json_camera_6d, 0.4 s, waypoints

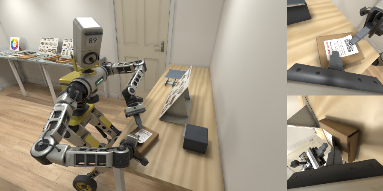R -41 227 741, 19 -1 98, -30 95 7, 0. L -19 175 816, 33 92 -21, -89 22 -41, 0. Base. Camera 606, 0 -88 -48
{"right": {"position": [-0.041, 0.227, 0.741], "rotation": [0.933, 0.311, -0.183, -0.304, 0.950, 0.067], "gripper": 0.000}, "left": {"position": [-0.019, 0.175, 0.816], "rotation": [0.330, -0.321, -0.888, -0.885, 0.221, -0.409], "gripper": 0.000}, "base": [0.000, 0.000, 0.000]}

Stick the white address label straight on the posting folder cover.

{"right": {"position": [-0.041, 0.226, 0.741], "rotation": [0.933, 0.311, -0.183, -0.304, 0.950, 0.067], "gripper": 0.000}, "left": {"position": [-0.013, 0.202, 0.788], "rotation": [0.329, -0.324, -0.887, -0.885, 0.221, -0.410], "gripper": 0.000}, "base": [0.000, 0.000, 0.000]}
